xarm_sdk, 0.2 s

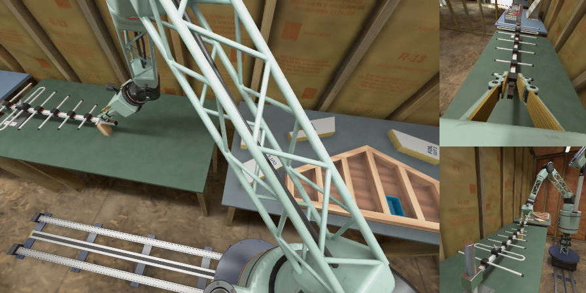R 539 851 162, -1 81 -58, 100 1 -1, 27. Base. Camera 49 223 799, 54 10 -84, 18 -98 0
arm.set_servo_cartesian([539.4, 851.1, 161.6, -179.3, -54.4, 90.0])
arm.set_gripper_position(129)
base.move(0.0, 0.0, 0.0)

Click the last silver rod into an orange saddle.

arm.set_servo_cartesian([538.2, 851.5, 157.1, -179.8, -54.8, 89.9])
arm.set_gripper_position(0)
base.move(0.1, -0.1, 0.0)
